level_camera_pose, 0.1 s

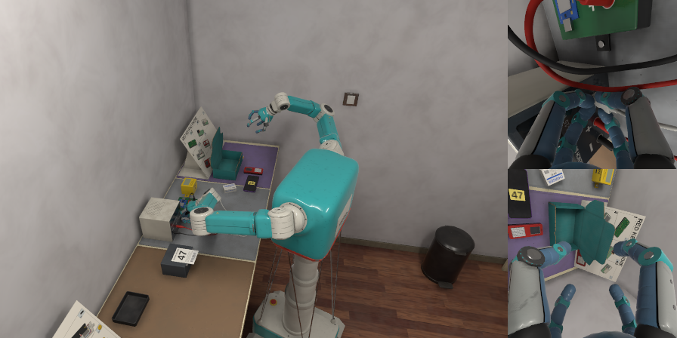R 17 928 1684, -64 74 22, -47 -60 65, 69, tips 0 -42 123, 41 0 123, 0 41 123, -41 0 123. L -327 1258 1326, -70 70 13, 66 57 49, 4, tips 0 13 121, 6 0 118, 0 -4 117, -19 0 123. Base. Camera 1319, 1 59 81, 100 -2 0
R504732671436574522453440565069t500500500i500500500m500500500r500500500 L418815582430570513566557549004t500500500i500500500m500500500r500500500 B500500500

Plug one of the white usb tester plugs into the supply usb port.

R504732671436574522453440565070t500499500i501500500m500501500 L417815582430570513566557549000t500481488i479500484m500519485r534500478
